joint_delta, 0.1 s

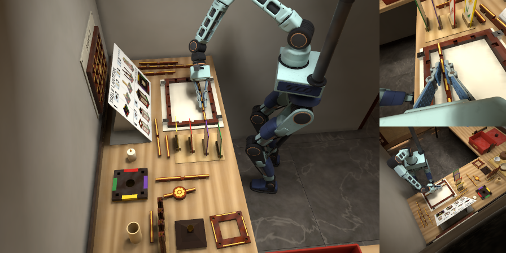R joints 10 53 26 105 39 45 46, 427 281 48, -26 69 -67, 94 35 -1, 11. Torso joints 369. Base. Camera 204 1422 1173, 16 -65 -74, -97 -24 0

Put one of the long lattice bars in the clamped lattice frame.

R502512499496501496493489 B500500500
